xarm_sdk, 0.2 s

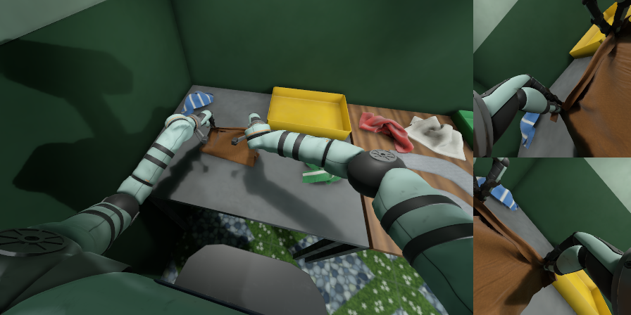R 631 96 876, 41 8 -91, 89 19 42, 0, tips 11 33 105, 18 39 104, 3 42 105. L 621 270 865, 41 -7 -91, -89 16 -42, 0, tips 11 -33 106, 18 -39 105, 3 -40 106. Base. Head 14 49. Camera 122 21 1381, 56 16 -81, 25 -97 -2
right.set_servo_cartesian([630.5, 96.4, 875.7, 155.2, 0.3, 101.9])
right.set_gripper_position(0)
right.move_thumb(10.9, 33.0, 104.6)
right.move_index(18.0, 39.2, 104.5)
right.move_middle(3.4, 41.7, 104.9)
left.set_servo_cartesian([620.8, 269.8, 865.0, -155.4, -0.1, -100.1])
left.set_gripper_position(0)
left.move_thumb(11.1, -33.3, 105.7)
left.move_index(18.3, -39.5, 104.6)
left.move_middle(3.1, -39.6, 105.9)
base.move(0.0, 0.0, 0.0)
head.move(14.3, 48.6)

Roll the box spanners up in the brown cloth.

right.set_servo_cartesian([639.4, 95.9, 857.9, 155.1, 0.3, 101.9])
right.move_thumb(17.1, 68.1, 84.3)
right.move_index(14.3, 17.7, 91.3)
right.move_middle(4.4, 30.2, 97.9)
left.set_servo_cartesian([628.4, 269.4, 850.4, -155.3, 0.0, -100.0])
left.move_thumb(18.0, -72.7, 84.3)
left.move_index(13.9, -16.6, 91.0)
left.move_middle(4.5, -25.8, 97.9)
base.move(-0.1, 0.0, 0.0)
head.move(14.2, 48.6)
